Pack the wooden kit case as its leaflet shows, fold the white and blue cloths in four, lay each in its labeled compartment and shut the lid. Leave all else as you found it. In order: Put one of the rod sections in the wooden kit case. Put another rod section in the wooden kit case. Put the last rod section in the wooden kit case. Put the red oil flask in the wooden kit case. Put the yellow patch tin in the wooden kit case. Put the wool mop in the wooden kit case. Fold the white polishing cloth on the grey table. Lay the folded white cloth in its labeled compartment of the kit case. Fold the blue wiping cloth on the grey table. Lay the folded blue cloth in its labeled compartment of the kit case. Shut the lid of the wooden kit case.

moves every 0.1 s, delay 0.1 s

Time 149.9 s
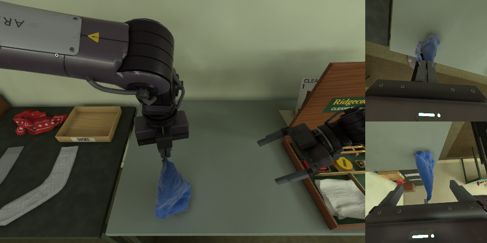C545 R560605316421561496506501400110e630552243 L491593316500600500599500512003e422503291 E500546

L515475497500517500500
L515475497500517500500
L515475497500518500500
L515475497500518500500
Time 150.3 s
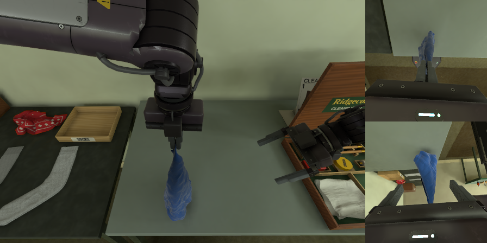C545 R559605316421561496506501400110e630552243 L498582315499600500599501485003e428497287 E500546

L514475496500517499500
L514475496500517499500
L515474496500518500500
L515475496500518500500
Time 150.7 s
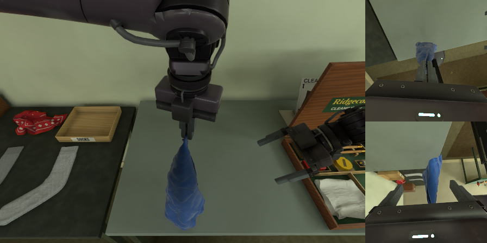C545 R559605316421561496506501400110e630552243 L505571314500600500591500459003e435492282 E500546

L515475497500517500500
L515475497500517500500
L513477497500516500500
L511480496500514500500
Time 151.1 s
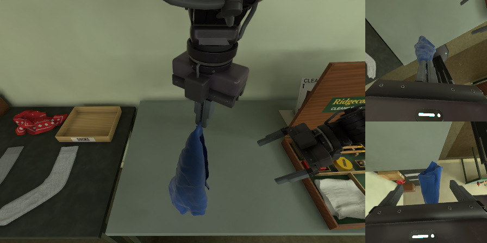C545 R559605316421561496506501400110e629552243 L512560313500600500577500436003e442487276 E500546

L508485497500511500500
L505490498500507500500
hold
L499498499
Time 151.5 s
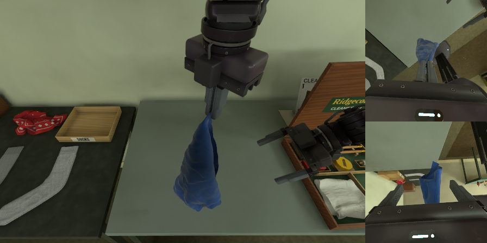C545 R559605316421561496506501400110e629552243 L515555312500600500569500428003e446485273 E500546

hold
hold
hold
hold
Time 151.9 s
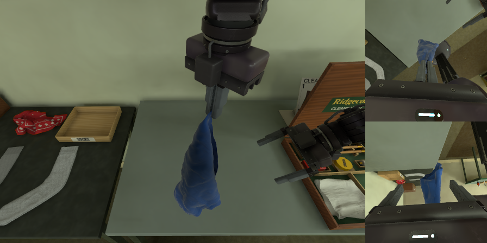C545 R559605316421561496506501400110e629552243 L515555312500600500570500428003e447485272 E500546

L498500498
hold
hold
hold
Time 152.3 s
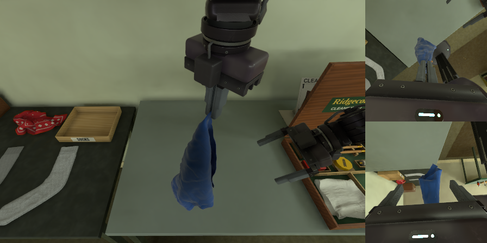C545 R559605316421561496506501400110e629552243 L515555312500600500570500428003e446485272 E500546

hold
hold
hold
hold
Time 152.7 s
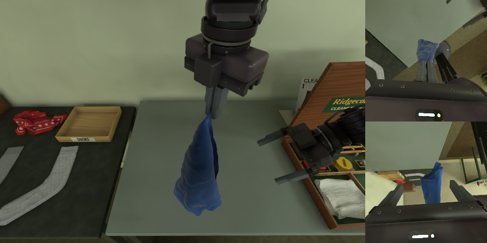C545 R559605316421561496506501400110e629552243 L515555312500600500570500428003e446485273 E500546

hold
hold
hold
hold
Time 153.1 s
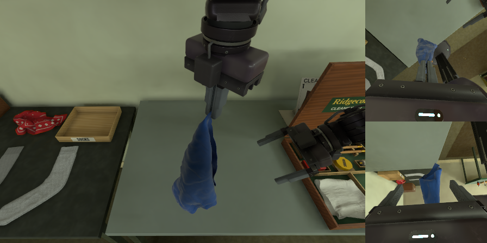C545 R559605316421561496506501400110e629552243 L515555312500600500570500428003e446485272 E500546

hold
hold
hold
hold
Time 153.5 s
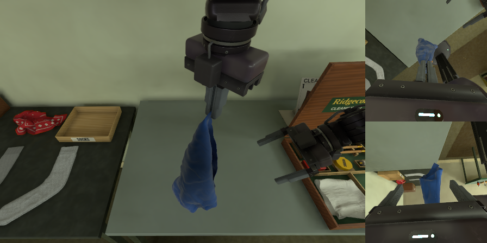C545 R559605316421561496506501400110e629552243 L515555312500600500570500428003e446485272 E500546

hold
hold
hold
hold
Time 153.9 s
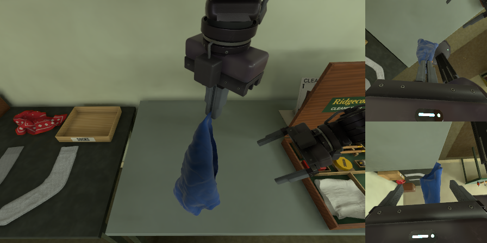C545 R559605316421561496506501400110e629552243 L515555312500600500570500428003e446485272 E500546

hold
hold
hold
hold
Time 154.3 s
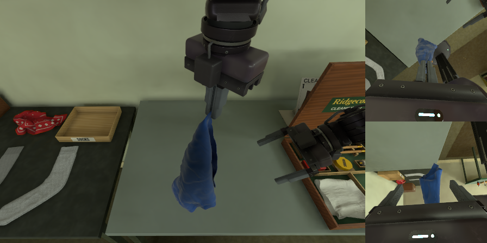C545 R559605316421561496506501400110e629552243 L515555312500600500570500428003e446485272 E500546

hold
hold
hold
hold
